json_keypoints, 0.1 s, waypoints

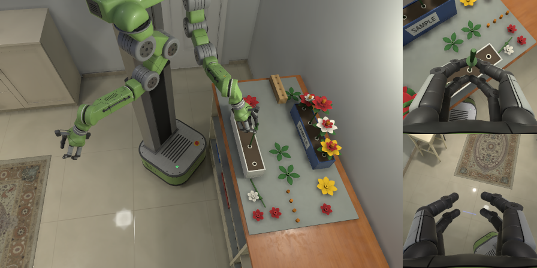R -27 -633 214, -31 -54 -78, -87 50 0, 40, tips 18 -28 146, 18 28 147, -18 28 147, -18 -28 147. L 589 -47 236, 57 6 -82, 12 -99 1, 5, tips 19 13 146, 18 -8 146, -18 -6 146, -18 5 146. Base. Camera 791 -777 1314, -30 44 -85, 81 58 2
{"right": {"points": [10.9, -568.8, 308.0, -0.9, -648.0, 213.8, -52.6, -618.0, 214.0], "thumb": [18.4, -27.6, 146.3], "index": [18.4, 28.2, 146.6], "middle": [-18.4, 28.2, 146.6], "ring": [-18.4, -28.2, 146.6]}, "left": {"points": [520.9, -54.6, 335.0, 590.4, -59.3, 236.6, 587.4, -34.6, 236.4], "thumb": [18.6, 12.8, 146.2], "index": [18.4, -8.2, 146.5], "middle": [-18.4, -6.1, 145.7], "ring": [-18.4, 5.1, 145.7]}, "base": [0.0, 0.0, 0.000]}

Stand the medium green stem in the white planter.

{"right": {"points": [10.7, -567.9, 307.9, -0.7, -647.7, 214.1, -52.7, -617.9, 214.1], "index": [18.4, 28.4, 146.7], "middle": [-18.4, 28.4, 146.7], "ring": [-18.4, -28.4, 146.7]}, "left": {"points": [521.3, -54.0, 326.9, 590.6, -56.3, 228.4, 588.1, -36.5, 228.3], "thumb": [18.6, 4.9, 143.5], "index": [18.4, 4.8, 140.6], "middle": [-18.4, 3.8, 141.6], "ring": [-18.4, -6.7, 139.9]}, "base": [0.0, -0.2, 0.000]}
